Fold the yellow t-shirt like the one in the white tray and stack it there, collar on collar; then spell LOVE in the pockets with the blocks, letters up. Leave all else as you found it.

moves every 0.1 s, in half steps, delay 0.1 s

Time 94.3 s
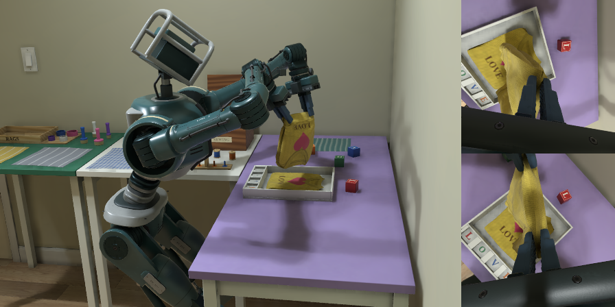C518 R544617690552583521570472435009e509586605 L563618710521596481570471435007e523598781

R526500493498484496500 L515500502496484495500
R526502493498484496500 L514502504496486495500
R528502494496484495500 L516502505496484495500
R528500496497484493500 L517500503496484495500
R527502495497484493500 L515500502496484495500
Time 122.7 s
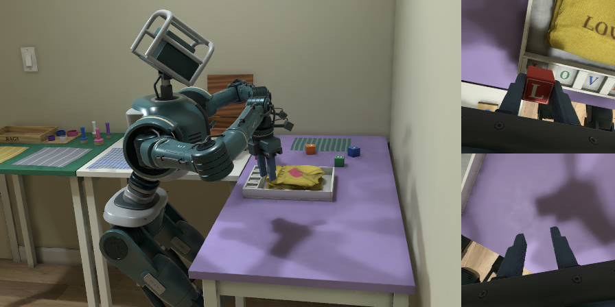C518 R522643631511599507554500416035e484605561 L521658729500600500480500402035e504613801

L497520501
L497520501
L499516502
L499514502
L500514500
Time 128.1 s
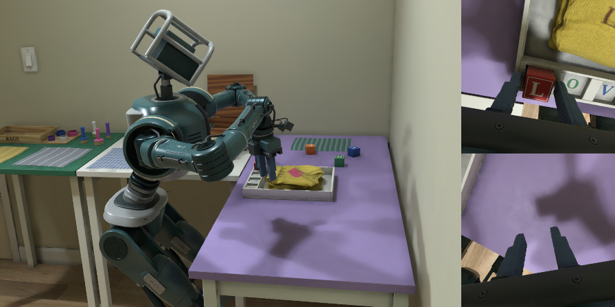C518 R522643631511599507554500416035e484605561 L520668730500600499479499402048e501616803

L503468502500500500503
L504468500
L504470500
L506474501
L510480504
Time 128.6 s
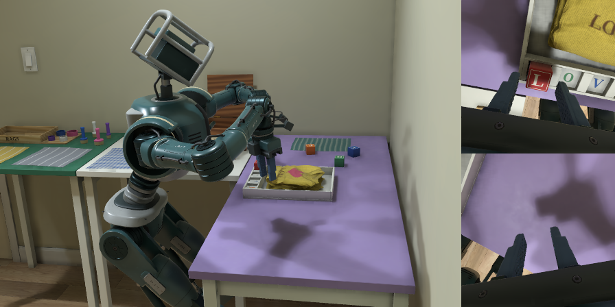C518 R522643631511599507554500416035e484605561 L521660730500600499479500402052e502614802

L519488507
L531492510500500500504
L547494515
L561494519500502500500
L574494525
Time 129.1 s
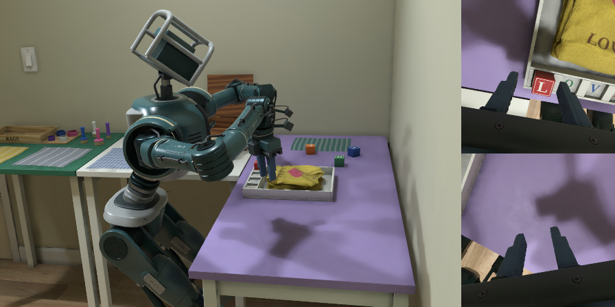C518 R522643631511599507554500416035e484605561 L528656733500600499479499402056e502614802

L585494527500500500503
L591496529
L592496530501502498500e523494482
L593496528501502498500
L592496527501500498503
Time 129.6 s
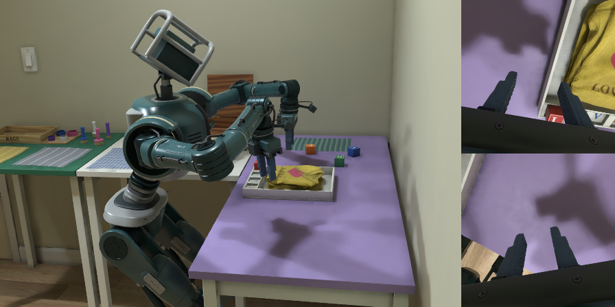C518 R522643631511599507554500416035e484605561 L551654741500600499478499402059e506614799

L584498524
L575500519
L570502516501502498500
L567506514
L564514512500502500500
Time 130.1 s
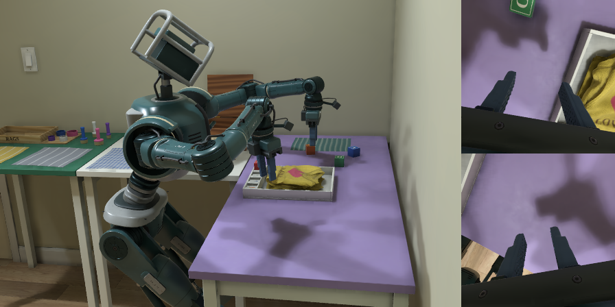C518 R522643631511599507554500416035e484605561 L573654747500600500477500403062e515614792

L564520512
L562524510e526496467
L557526510e525500468
L550526508499502497500e524508470
L541528507e523510472
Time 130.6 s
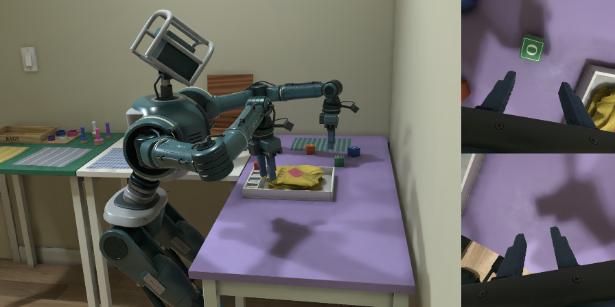C518 R522643631511599507554500416035e484605561 L590659751499600499476499403062e524614783

L532526506501502498500e514508478
L521524501e511508483
L512522500e505504492
L503522502e501508498
L500520500e499510502
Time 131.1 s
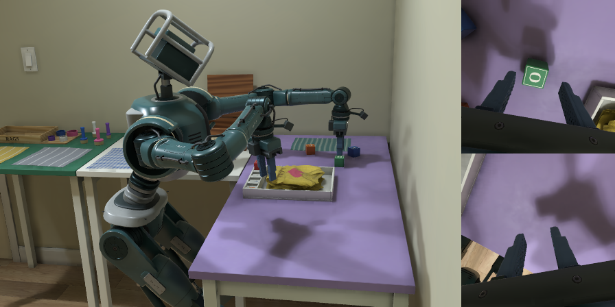C518 R522643631511599507554500416035e484605561 L598667752500600500475500403062e528616777

L501518498
L500518500
L500518500
L500518500
L501518498
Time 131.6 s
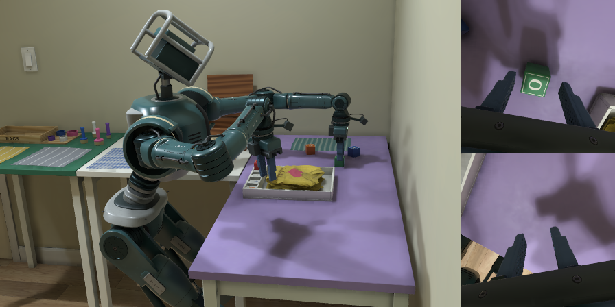C518 R522643631511599507554500416035e484605561 L598672752500600500475500403062e528619777

L500516500
L500514500
L500508500
hold
hold
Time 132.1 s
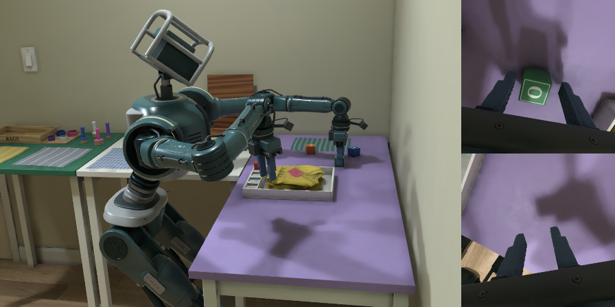C518 R522643631511599507554500416035e484605561 L598676752500600500475500403062e528621777

L499500502500500500492
L501500503500500500484
L501500503
L501500503
L501500503500500500460
L502500501500500500460
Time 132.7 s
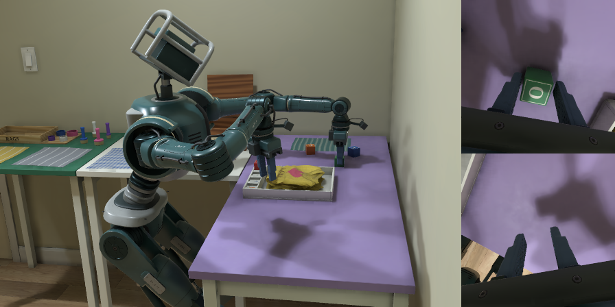C518 R522643631511599507554500416035e484605561 L598676753500600500475500403046e527621777

L500500500500500500463
hold
hold
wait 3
L500492500
L500484500500502500500
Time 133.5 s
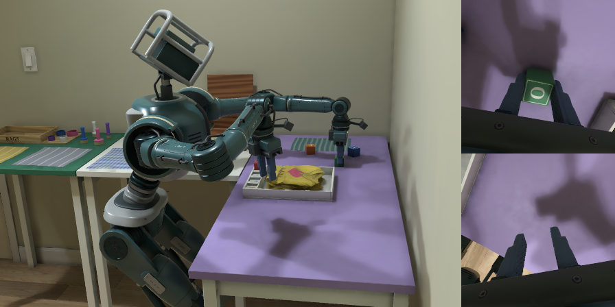C518 R522643631511599507554500416035e484605561 L598676753500600500475500403035e527621777

L500478500
L500476500500502500500
L498474499499504502500
L497472501500504500500
L497470501502504501500
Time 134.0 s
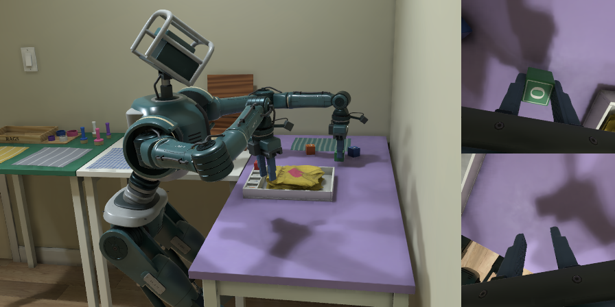C518 R522643631511599507554500416035e484605561 L598669753500600499472499404035e527618777

L497470501502504501500
L497472501500504500500
L497472501500504500500
L494474501500506500500
L493478500500508500500
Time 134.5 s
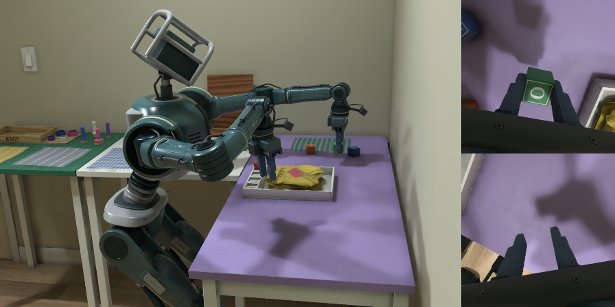C518 R522643631511599507554500416035e484605561 L597661753500600500469500405035e527615777

L488480500500514500500
L483482497499522502500e490488512
L473484495499526502500
L462484493500528500500
L451484488500530500500
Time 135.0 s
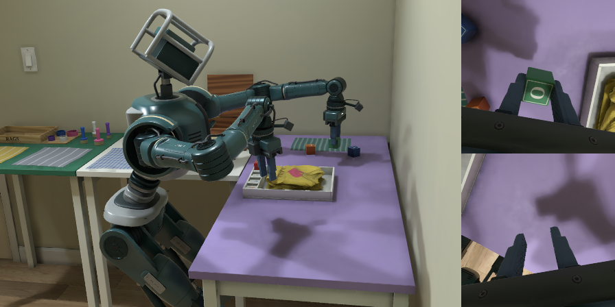C518 R522643631511599507554500416035e484605561 L592656752500600500452500412035e525613781

L439482485500532500500
L431484482499532502500
L427486480499532502500
L422490477499534502500
L421490476499534502500
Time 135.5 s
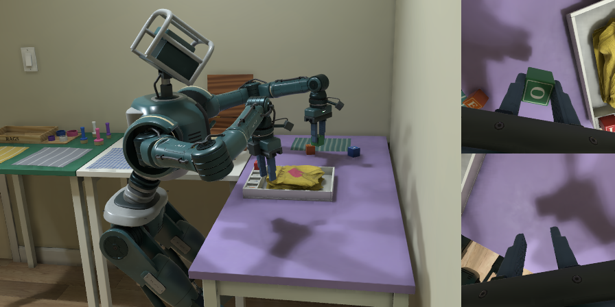C518 R522643631511599507554500416035e484605561 L574652747500600500427500431035e517613790

L422492474499532502500
L424496474501532503500e477494518
L430498473501532503500
L434498470499532502500
L431500464500532500500
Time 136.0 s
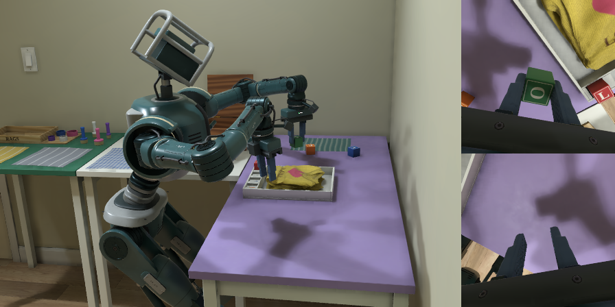C518 R522643631511599507554500416035e484605561 L553651740500600500410500457035e510613797

L428502460500530500500
L427502454499528502500
L428502453499528502500
L432502455499528502500
L438504456499528502500
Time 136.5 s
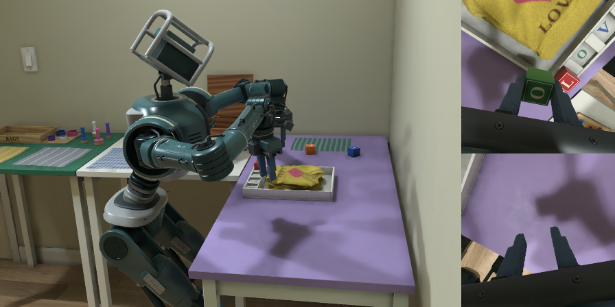C518 R522643631511599507554500416035e484605561 L534651728500600500401500485035e510613797

L445504460499526502500e521490482
L451506465500526500500
L460506473500526500500
L472506480499524502500
L483506489499518502500
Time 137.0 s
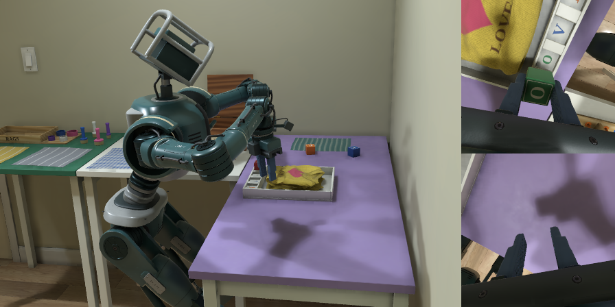C518 R522643631511599507554500416035e484605561 L520652718500600500401500510035e516611791

L492508495500512500500
L495512497
L495516497500502500500
L495518497500502500500
L497520498
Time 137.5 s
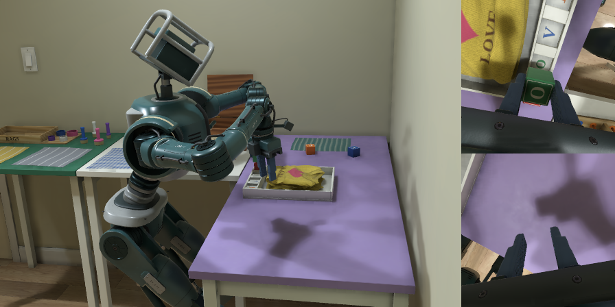C518 R522643631511599507554500416035e484605561 L518656716499600500402499518035e517612790

L498522499500502500500
L498520499
L498520499
L500520500498502499500
L500516500
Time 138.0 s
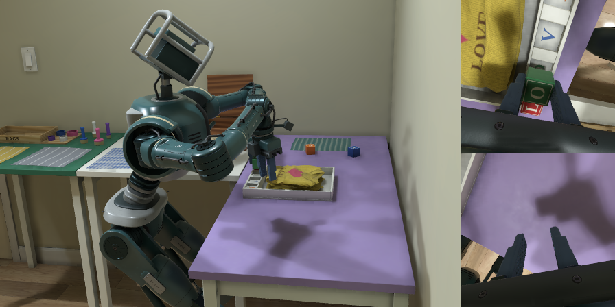C518 R522643631511599507554500416035e484605561 L517662716500600500402500519035e517615790

L500514500
hold
L500502500
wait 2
L498502499
L497504498
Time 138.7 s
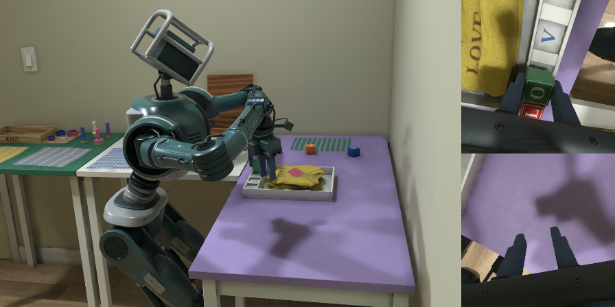C518 R522643631511599507554500416035e484605561 L517664716500600500402500520035e517616791

L495506497502502501500
L495508497
L497508498
L498506499
L500506500
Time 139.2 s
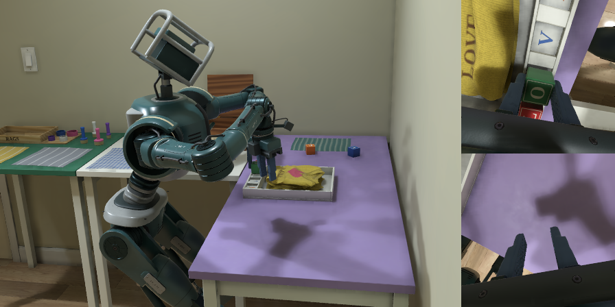C518 R522643631511599507554500416035e484605561 L516666715499600501402499521035e518617790

L500506500
L500506500
L500506500
L500506500
L500506500
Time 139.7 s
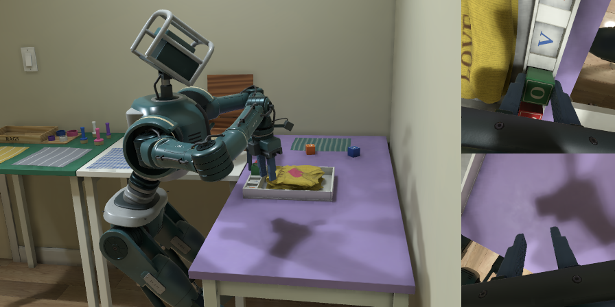C518 R522643631511599507554500416035e484605561 L516668715500600501402499521035e518618790

L500506500
L500506500
L500506500
L500504500
L500502500
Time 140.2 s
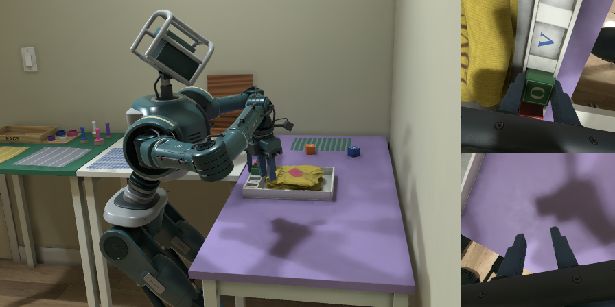C518 R522643631511599507554500416035e484605561 L516669715500600501402499521035e518619790

hold
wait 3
L500500500498498499500
L500500500498498499510
L500500500500500500505
L501500498500500500507
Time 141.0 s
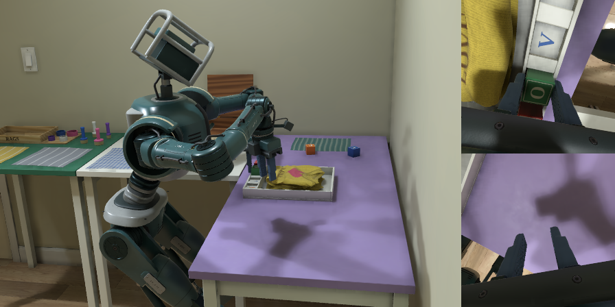C518 R522643631511599507554500416035e484605561 L516670715500600500402500520042e517619790

L501498498
L500496500
L502496501
L500494500
L500488500
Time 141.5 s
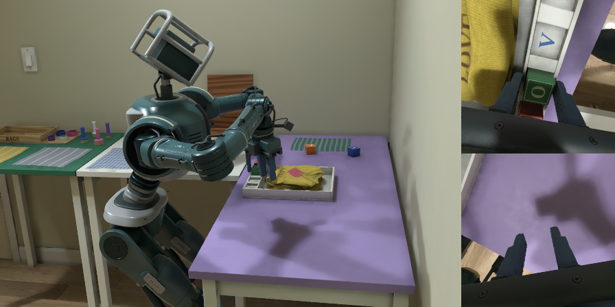C518 R522643631511599507554500416035e484605561 L517669715500600500402500520044e517619790

L499484502500502500503
L501480503
L502474504500502500500
L503470502500502500500
L503470502500502500500
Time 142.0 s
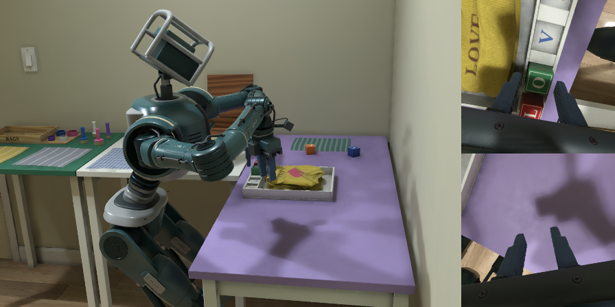C518 R522643631511599507554500416035e484605561 L517663716500600500402500521047e517617790

L504472505500502500500
L506476506500504500504
L507482507503506499500
L512488510503508499503
L524492518504512498500
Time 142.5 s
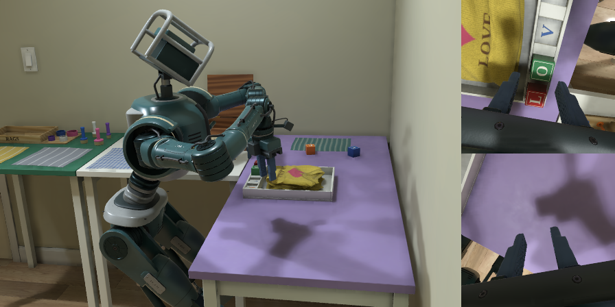C518 R522643631511599507554500416035e484605561 L518656717501600500403500525053e517614791

L535494527507514497500
L549494535507514497500
L559494542507516497503
L568494550507516497500e477494518
L577494553507514497500
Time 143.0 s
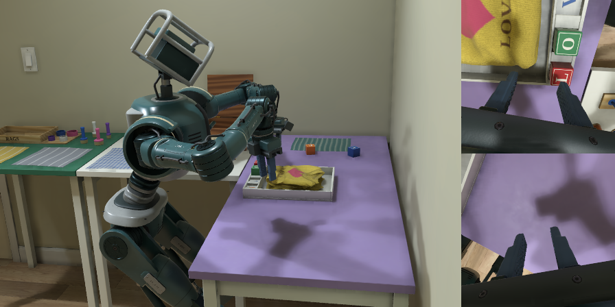C518 R522643631511599507554500416035e484605561 L531655727503600505408501539056e513614794

L584494558505516496500
L588496560505516496504
L591498562508516495500
L592498560508516495500
L590498559507516497500
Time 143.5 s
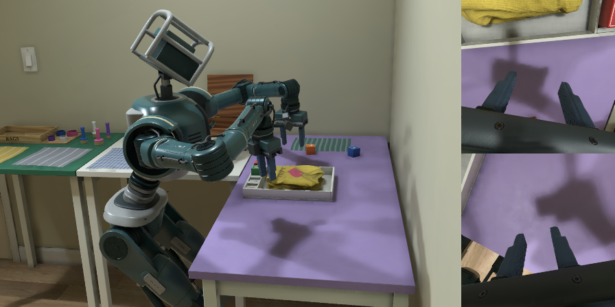C518 R522643631511599507554500416035e484605561 L555653743507599510415501552060e508614798

L585498556507516497504
L580498550506516494500
L576500545506516494500
L572502540506516494500
L568504538506514494500e517494485
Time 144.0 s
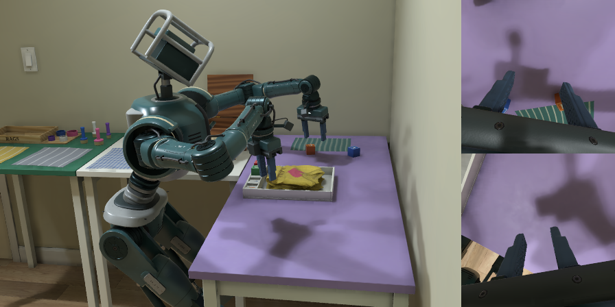C518 R522643631511599507554500416035e484605561 L577653758512598514423500564064e511614795

L571508537504514493500e517494485
L573512538504516493500
L572516536503516495500
L572516536504514493500
L569518534504514493500
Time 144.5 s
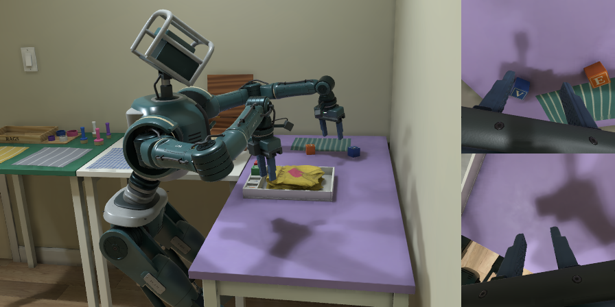C518 R522643631511599507554500416035e484605561 L596656770518597516433500574064e517614790

L564520530504514493500
L560522526504514493500
L554522522503514495500
L545522519503514495500
L535520515504514493500
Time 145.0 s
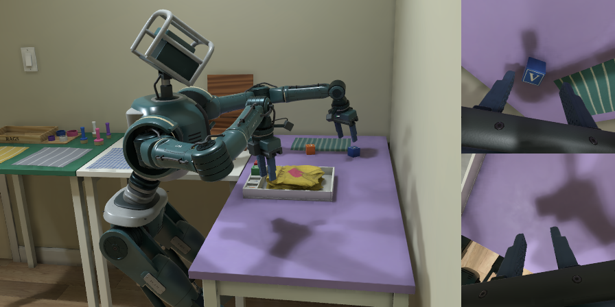C518 R522643631511599507554500416035e484605561 L611662779524596517443500582064e524615782

L525520509504514493500
L518518504503510495500
L512518503501506498500
L506520501
L504520500
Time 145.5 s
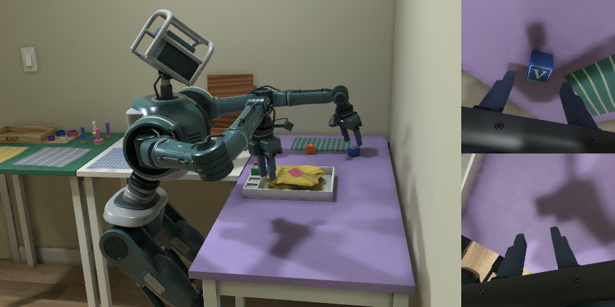C518 R522643631511599507554500416035e484605561 L617667781529594517451500587064e526618779

L503518502
L503518502
L504518500
L503518499
L502518501
